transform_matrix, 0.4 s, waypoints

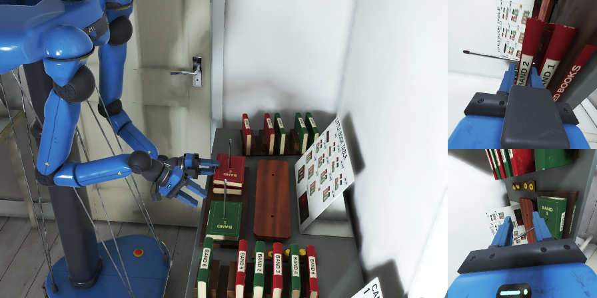R 431 -227 219, 82 0 -58, -58 0 -82, 42. L 454 124 82, 100 0 0, 0 0 -100, 31. Base. Camera 598 -1377 1209, -6 82 -57, 100 9 2
right matrix: -0.002 -0.579 0.816 0.431 -1.000 -0.001 -0.003 -0.227 0.002 -0.816 -0.579 0.219; gripper: 0.042
left matrix: 0.000 -0.001 1.000 0.454 -1.000 0.001 0.000 0.124 -0.001 -1.000 -0.001 0.082; gripper: 0.031
base: 0.000 0.000 0.000

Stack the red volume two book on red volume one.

right matrix: -0.001 -0.691 0.723 0.463 -1.000 0.000 -0.002 -0.253 0.001 -0.723 -0.691 0.210; gripper: 0.045
left matrix: 0.002 0.005 1.000 0.427 -1.000 -0.003 0.002 0.125 0.003 -1.000 0.005 0.083
base: 0.000 0.000 0.001
